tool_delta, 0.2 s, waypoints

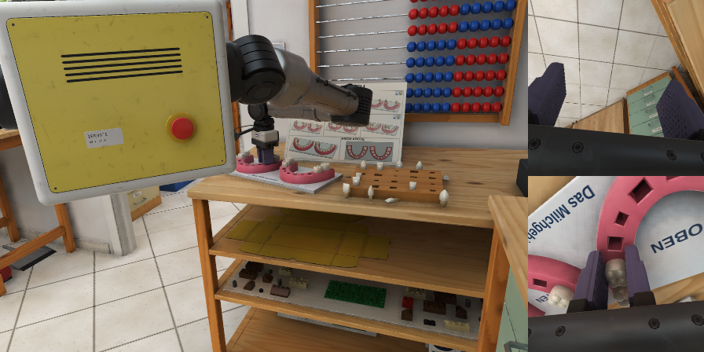R -17 361 1233, 0 100 0, -48 0 88, 21. L -403 55 1046, 0 100 0, 93 0 36, 94. Base. Camera 1196, -2 32 95, 100 6 0

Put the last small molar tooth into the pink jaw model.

R500500502500500500515 L500500500 B500500500
